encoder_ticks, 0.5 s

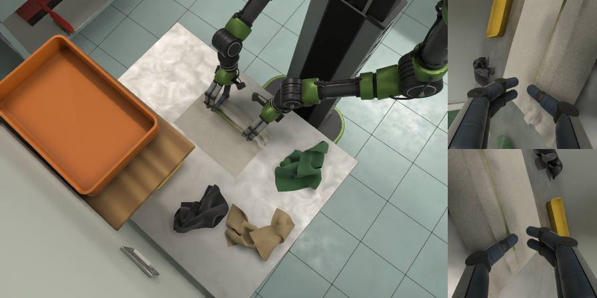R joints 2 -29 93 19 -55 -11, 351 -175 863, 77 17 -61, 63 -20 75, 13, tips 0 -16 145, 12 15 146, -12 15 146. L joints -53 -16 85 0 -50 54, 350 -17 863, 78 -16 -61, -63 -20 -75, 14, tips 0 16 146, 12 -15 146, -12 -15 147. Torso joints 842. Base. Camera 729 210 2141, -21 -19 -96, -66 75 0
2076,1719,3102,2264,1425,1924,13,0,-16,145,12,15,146,-12,15,146,1445,1861,3011,2051,1482,2667,14,0,16,146,12,-15,146,-12,-15,147,842,0,0,2048

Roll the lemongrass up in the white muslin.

2058,1700,3061,2306,1578,1896,14,0,-16,145,12,15,146,-12,15,146,1367,1864,2964,1894,1558,2853,14,0,16,146,12,-15,147,-12,-15,147,842,0,0,2048
